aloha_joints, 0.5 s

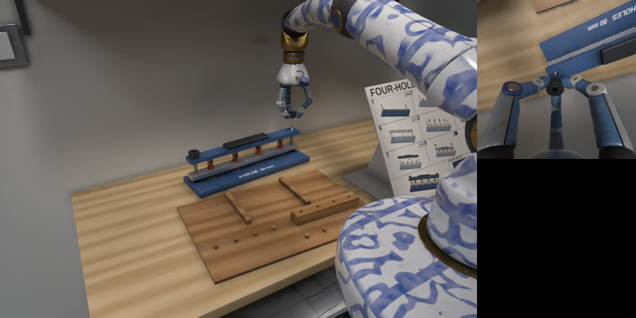R joints 5 64 -18 41 17 75 -59, 688 -128 146, 1 0 -100, 75 66 1, 23, tips 0 -21 146, 16 9 146, -17 9 146. Torso joints 569. Base. Camera -121 462 488, 80 -40 -44, -46 -89 -4
[0.094, 1.125, -0.316, 0.723, 0.297, 1.318, -1.033, 0.16, 0.000, -0.021, 0.146, 0.016, 0.009, 0.146, -0.017, 0.009, 0.146, 0.569, 0.000, 0.000, 0.000]

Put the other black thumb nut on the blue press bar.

[0.079, 1.162, -0.359, 0.742, 0.347, 1.273, -1.055, 0.05, 0.000, -0.007, 0.140, 0.001, -0.002, 0.137, -0.003, -0.001, 0.138, 0.569, 0.000, 0.000, 0.000]
